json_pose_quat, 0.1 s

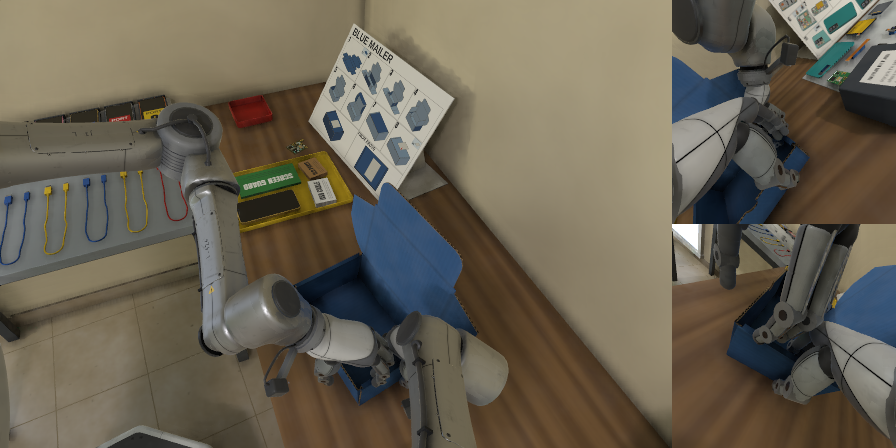R 641 -159 22, 0 0 -100, 3 100 0, 13, tips 16 34 134, 25 62 135, 7 64 135, -11 66 130. L 546 -152 93, 2 -1 -100, -92 40 -3, 59, tips 12 -13 134, 25 -88 135, 8 -89 138, -12 -89 131. Base. Camera 372 -407 795, 34 59 -74, 86 -50 -1
{"right": {"position": [0.641, -0.159, 0.022], "rotation": [0.000, 0.014, 1.000, 0.000], "gripper": 0.013, "thumb": [0.016, 0.034, 0.134], "index": [0.025, 0.062, 0.135], "middle": [0.007, 0.064, 0.135], "ring": [-0.011, 0.066, 0.130]}, "left": {"position": [0.546, -0.152, 0.093], "rotation": [0.008, -0.548, 0.836, -0.010], "gripper": 0.059, "thumb": [0.012, -0.013, 0.134], "index": [0.025, -0.088, 0.135], "middle": [0.008, -0.089, 0.138], "ring": [-0.012, -0.089, 0.131]}, "base": [0.000, 0.000, 0.000]}

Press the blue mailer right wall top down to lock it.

{"right": {"position": [0.641, -0.159, 0.023], "gripper": 0.032, "thumb": [0.015, 0.025, 0.134], "index": [0.025, 0.074, 0.135], "middle": [0.007, 0.075, 0.135], "ring": [-0.011, 0.077, 0.131]}, "left": {"position": [0.546, -0.149, 0.107], "rotation": [-0.001, -0.548, 0.837, 0.001], "gripper": 0.063, "thumb": [0.012, -0.014, 0.134], "index": [0.025, -0.089, 0.135], "middle": [0.007, -0.098, 0.139], "ring": [-0.011, -0.089, 0.131]}}
